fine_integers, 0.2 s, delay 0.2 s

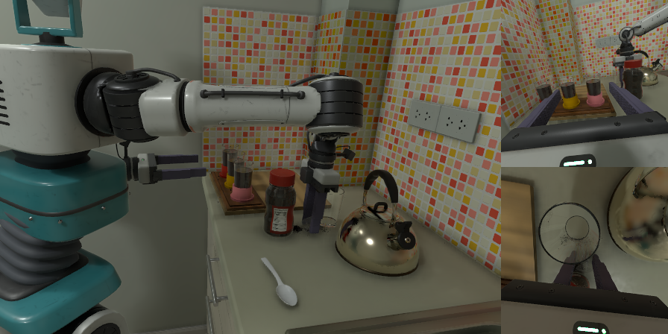R 450 -430 20, -3 4 -100, -72 -69 0, 38. L 404 -86 130, 74 -68 0, -68 -74 0, 118. Base. Camera -332 -654 437, 84 45 -32, 48 -87 5
44954,-42972,1969,-28691,12279,714,3827,40438,-8627,13041,17884,-6914,17851,11773,0,0,0

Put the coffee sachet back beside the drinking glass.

44939,-42972,1632,-28684,12284,698,5025,40438,-8627,13050,17882,-6915,17853,11773,23,0,1
